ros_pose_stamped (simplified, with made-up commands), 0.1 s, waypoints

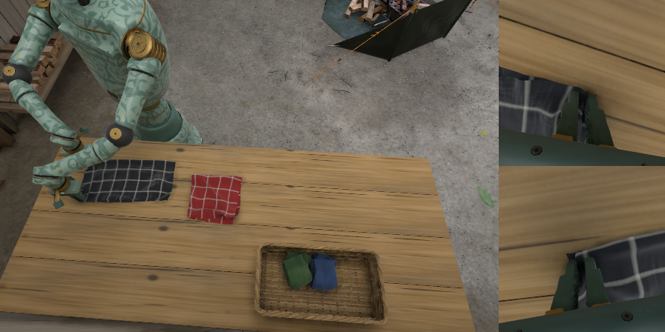R 438 70 794, 0 1 -100, -55 84 1, 10. L 578 157 794, -2 4 -100, 53 -85 -4, 10. Base. Camera 597 979 1900, -41 -24 -88, -52 85 1
right_pose: {position: {x: 0.4380, y: 0.0701, z: 0.7938}, orientation: {x: -0.284, y: 0.959, z: 0.003, w: 0.003}}
right_gripper: {position: 0.0100}
left_pose: {position: {x: 0.5781, y: 0.1566, z: 0.7938}, orientation: {x: -0.961, y: -0.277, z: 0.006, w: 0.021}}
left_gripper: {position: 0.0099}
base: {forward: 0.0000, left: 0.0000, turn_left: 0.000}

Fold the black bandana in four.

right_pose: {position: {x: 0.4368, y: 0.0722, z: 0.7904}, orientation: {x: -0.284, y: 0.959, z: 0.009, w: -0.002}}
right_gripper: {position: 0.0070}
left_pose: {position: {x: 0.5772, y: 0.1599, z: 0.7913}, orientation: {x: -0.960, y: -0.281, z: 0.004, w: 0.019}}
left_gripper: {position: 0.0069}
